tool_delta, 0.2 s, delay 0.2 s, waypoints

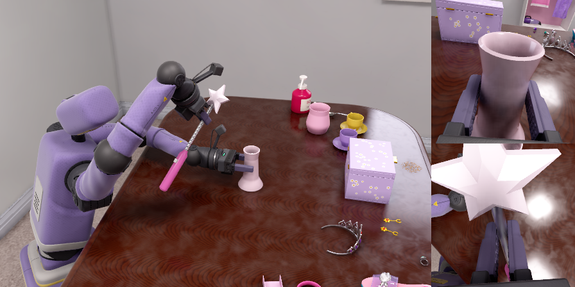R -37 539 1005, 38 83 41, 67 6 -74, 9. L 94 745 1103, 96 -1 -27, -27 0 -96, 43. Camera 822, -1 52 85, 100 1 0

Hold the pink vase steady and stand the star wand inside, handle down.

R584503502500536497491 L500500500500499500492
